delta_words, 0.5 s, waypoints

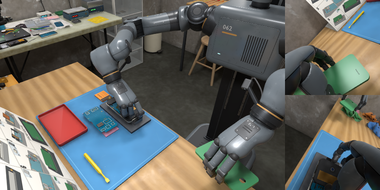R -46 519 567, 8 100 6, 56 1 -83, 30, tips 17 14 110, 27 77 109, 6 44 67, -13 41 60. L 199 444 310, 1 100 0, 89 -1 47, 67, tips 17 -6 123, 27 -90 125, 6 -90 125, -16 -90 121. Camera 1355, 0 61 79, 100 1 0

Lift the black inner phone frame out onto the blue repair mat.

R up 3 tipaway 0 close 15t501511498i499489496m500500498r500501498 L right 0 close 15t500487500i501506501m500505500r499502500
